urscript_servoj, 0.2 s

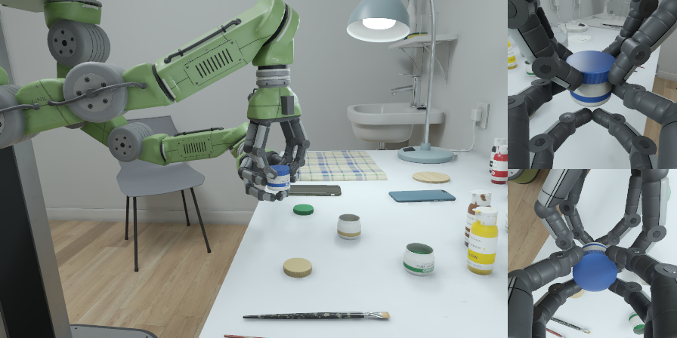R joints -14 32 57 27 115 153 92, 616 -62 134, 0 0 -100, 79 62 0, 19, tips 19 -15 145, 18 21 145, -18 23 145, -18 -18 145. L joints -4 -10 56 52 93 -73 35, 612 -53 94, 43 -88 -21, -90 -44 0, 38, tips 18 24 144, 18 -30 148, -18 -7 146, -18 7 146. Torso joints 556. Camera 692 -710 309, -17 95 -26, 98 17 -5
servoj([-0.2488, 0.5584, 0.9864, 0.4632, 2.0124, 2.6732, 1.5975]) # right
rq_move(216) # right
set_thumb([0.019, -0.015, 0.145]) # right
set_index([0.018, 0.021, 0.145]) # right
set_middle([-0.018, 0.023, 0.145]) # right
set_ring([-0.018, -0.018, 0.145]) # right
servoj([-0.0716, -0.1811, 0.9710, 0.9095, 1.6200, -1.2783, 0.6168]) # left
rq_move(178) # left
set_thumb([0.018, 0.024, 0.144]) # left
set_index([0.018, -0.030, 0.148]) # left
set_middle([-0.018, -0.007, 0.146]) # left
set_ring([-0.018, 0.007, 0.146]) # left
set_torso([0.556])

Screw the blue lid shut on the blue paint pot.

servoj([-0.2498, 0.5611, 0.9839, 0.4621, 2.0121, 2.6783, 1.6036]) # right
rq_move(246) # right
set_thumb([0.018, 0.010, 0.131]) # right
set_index([0.020, -0.017, 0.124]) # right
set_middle([-0.016, -0.018, 0.121]) # right
set_ring([-0.016, 0.021, 0.123]) # right
servoj([-0.0764, -0.1874, 0.9742, 0.9138, 1.6073, -1.2608, 0.6207]) # left
rq_move(172) # left
set_thumb([0.018, 0.028, 0.144]) # left
set_index([0.018, -0.033, 0.147]) # left
set_middle([-0.018, -0.012, 0.145]) # left
set_ring([-0.018, 0.012, 0.145]) # left
